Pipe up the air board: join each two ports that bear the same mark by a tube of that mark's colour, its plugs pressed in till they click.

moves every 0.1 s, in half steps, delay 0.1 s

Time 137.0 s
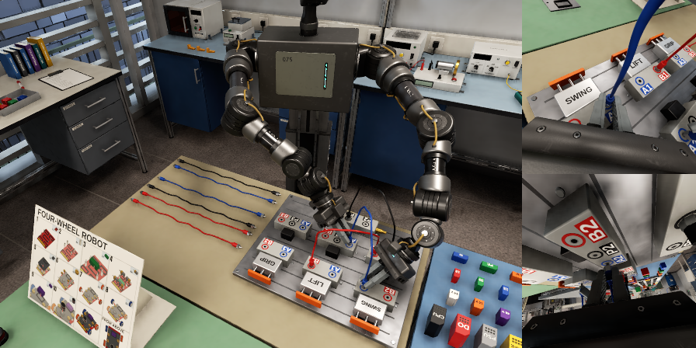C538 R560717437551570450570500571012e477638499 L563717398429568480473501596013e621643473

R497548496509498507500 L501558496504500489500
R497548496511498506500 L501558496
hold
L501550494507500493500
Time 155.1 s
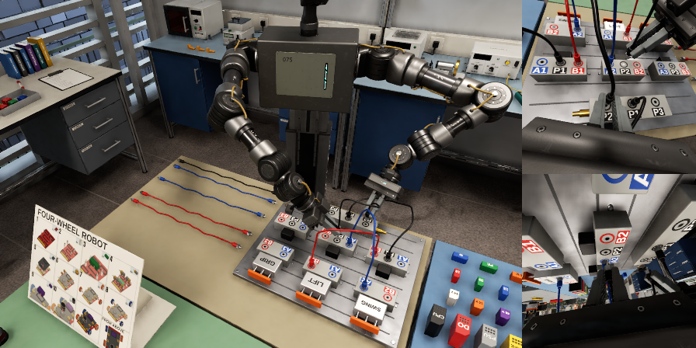C538 R551711441569571482525500597012e466633499 L578711458449568448428500570013e672635502

R500508500 L498508502
R500516502 L498516502
R500522502 L500520502
R500518500 L500518500
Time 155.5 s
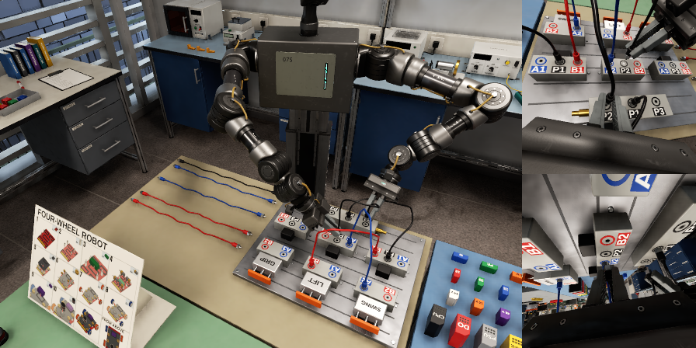C538 R551712442568571482525500597012e467635499 L578713458449568448428500570013e672636502

R500516500 L498516500
R500514502 L498514502
R500516500 L500516502
R500516500 L500518500500500498500
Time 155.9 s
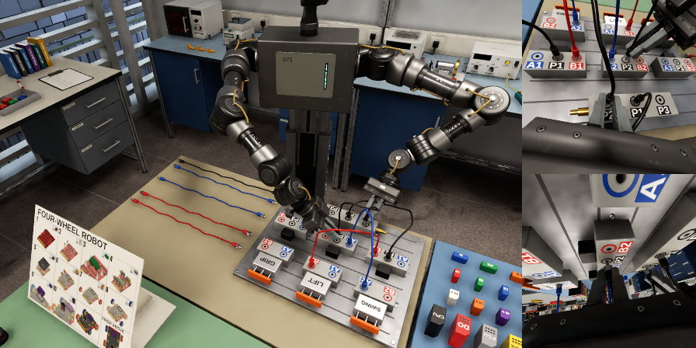C538 R551716442568571482525500597012e468637499 L578716458448568448429500570013e671638502

R498526500503500504500 L500522498502500498500
R498536498503500508500 L502530498505500495500
R498544498503500510500 L501538496507500495500
R497550496505500509500 L501542496
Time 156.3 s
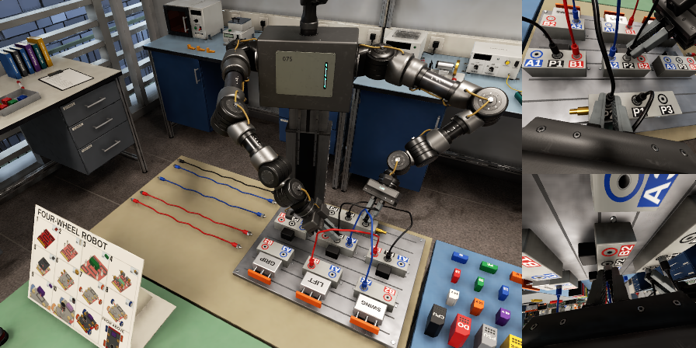C538 R551717442569570482525501597012e469639499 L578717458449568447428500570013e670639501

R495550497505500509500 L501540496507502495500
R497546496
hold
hold
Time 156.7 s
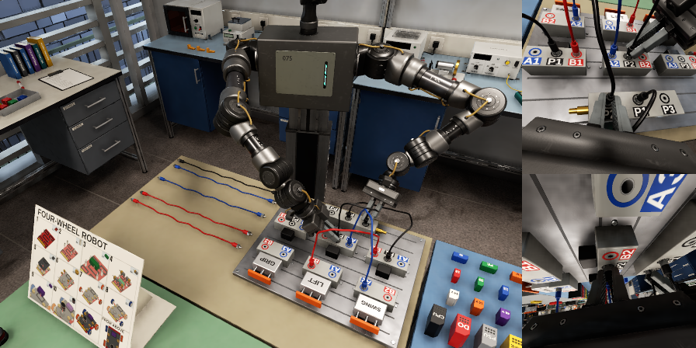C538 R551718441568571482525501597012e470640499 L578719458449568447428500569013e670640501

R498528498503500506500 L502526498505500495500
R498516500503500504500 L502516498504500497500
R498506500502500502500 L500506500
R500496500502500500500 L500496500502502500500
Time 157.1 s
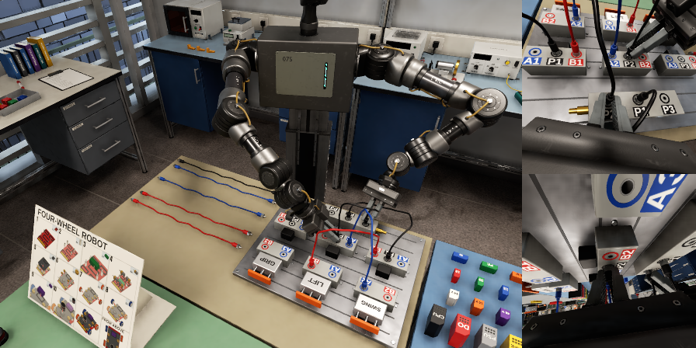C538 R551718441568571482525501597012e469640499 L578719458449568447428500569013e670640501

R500494500 L500494502500502500500
hold
R498492500 L500492502
hold
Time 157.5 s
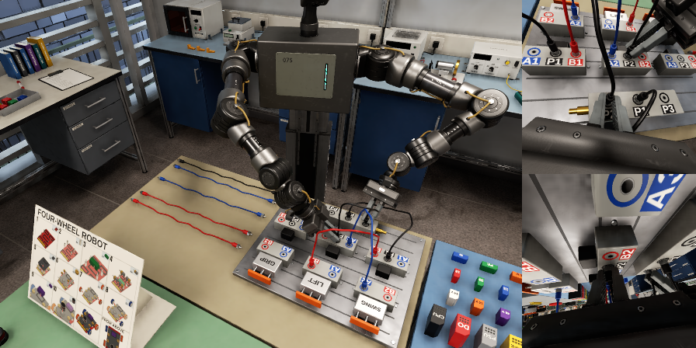C538 R551718441568571483525500597012e469639499 L578719458449569448429500570013e671640501

hold
R498494500500500498512 L498494502498498500511
hold
R498496500 L501500504
hold
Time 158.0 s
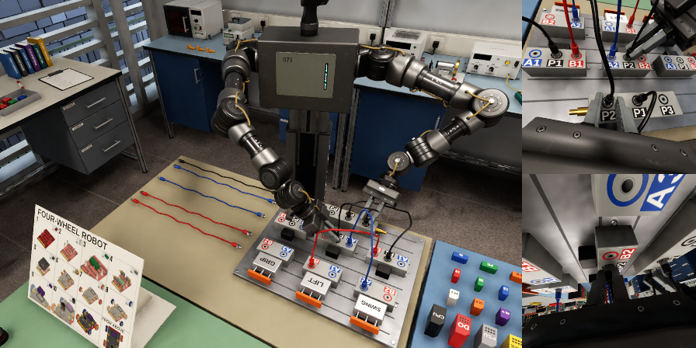C538 R552718441568571483524500597019e469639499 L578718458449568448428500570024e671639501

R500506502
hold
hold
hold
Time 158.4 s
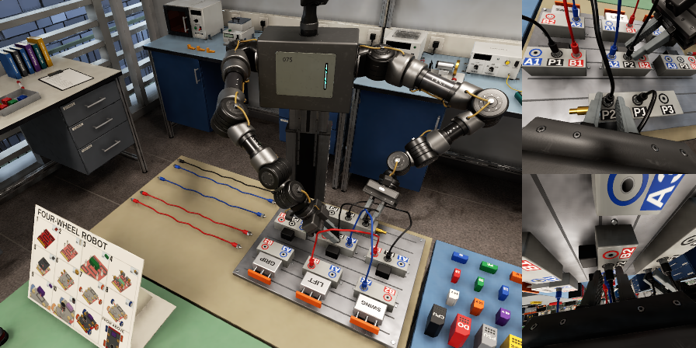C538 R551718441569571483524500597024e469639499 L578718458449568447428500570024e671640502

hold
hold
R498500500500502500500
R496496503502504500500
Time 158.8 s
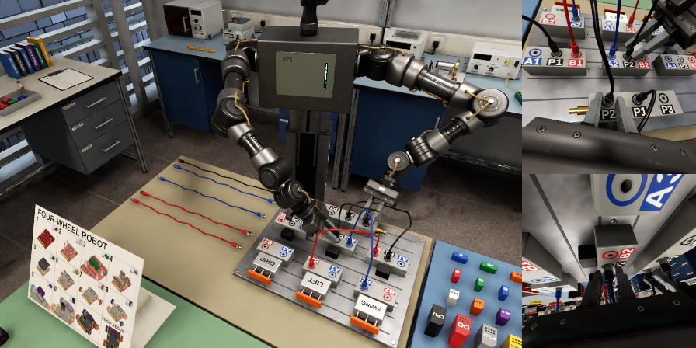C538 R551718441569571483525500597024e469639499 L578718458449568447428500570024e671640502

R490486503506508499500 L503496504500502500500
R483474507512514498500 L505490507500504500500e507488505
R475454510522524497500 L514478512502510500500e518474515
R470436513530534498500e453448499 L522462515502514498500e528464528
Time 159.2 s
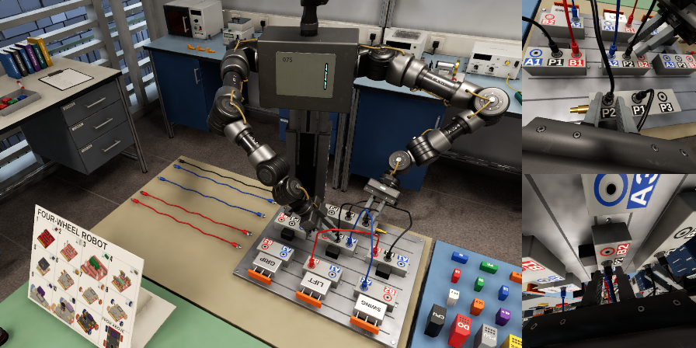C538 R549715442568571482531494595024e466637499 L579717459448568449429500571024e671639502

R470410515540544496500e450434501 L535438517502518498500e541450546
R470394519545552493500e446432506 L541416516502520498500
R468380519551558492500e445430508 L542390508502520498500
R463378520553564492500e449428514 L538372498502520498500
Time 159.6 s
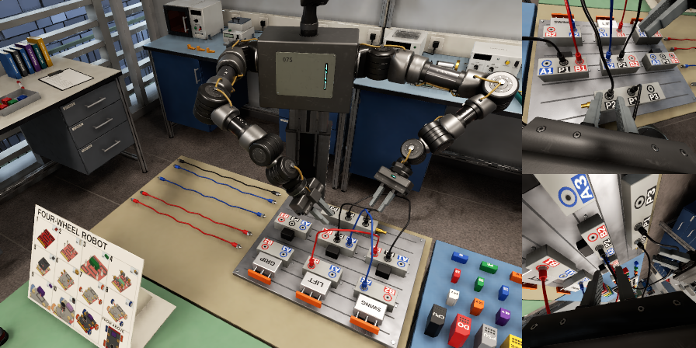C538 R543697445565573481557469576024e456626500 L585704462443569456439500579024e678630510

R446384518553566492500 L525360488502518498500
R426400517555570490500 L509354480502516498500
R401432515555570490500 L486354472502510498500
R383468514553570490500 L460358465e471436458
